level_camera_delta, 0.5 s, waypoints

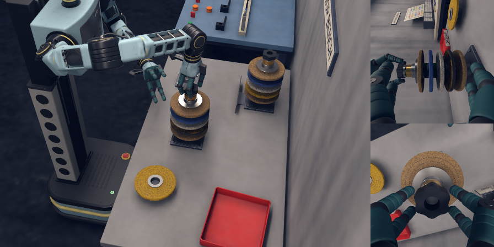R 45 1026 1145, 0 100 0, 51 0 86, 52, tips 18 -34 131, 19 34 131, -19 34 131, -19 -35 131. L -78 1134 1263, 39 5 -92, -2 100 5, 112, tips 19 66 131, 19 -66 131, -19 -66 131, -19 66 131. Base. Camera 1291, 2 73 69, 100 -2 0

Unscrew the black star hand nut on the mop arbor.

R500500500500501500490t500505500i500495500m500495500r500505500 L500500500t500500500r500500500 B500500500
